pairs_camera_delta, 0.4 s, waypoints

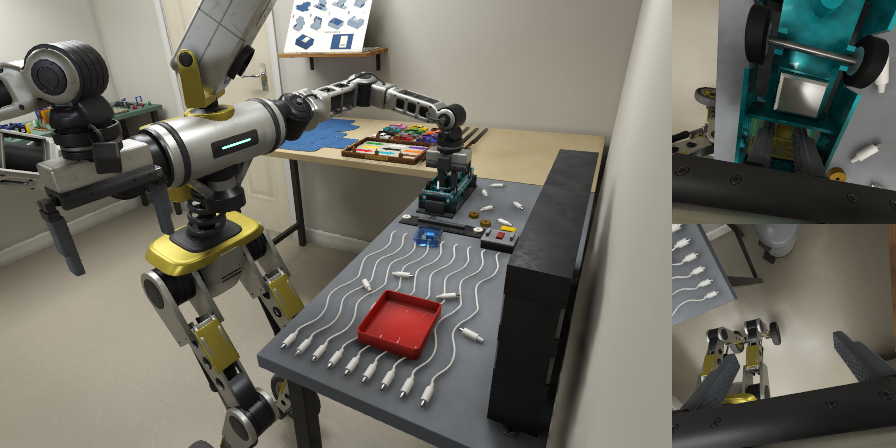R -272 25 553, 7 89 45, -63 39 -68, 110. L 311 -91 1210, 7 89 45, 85 18 -49, 22. Base. Camera 510, -7 -89 -45

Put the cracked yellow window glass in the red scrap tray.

R: position x=+0 y=+0 z=+0 | L: position x=+0 y=+2 z=+1 rotation rx=+0.0 ry=-0.5 rz=-0.2 grip=-13 | base forward=+0 left=+0 turn_left=+0.0
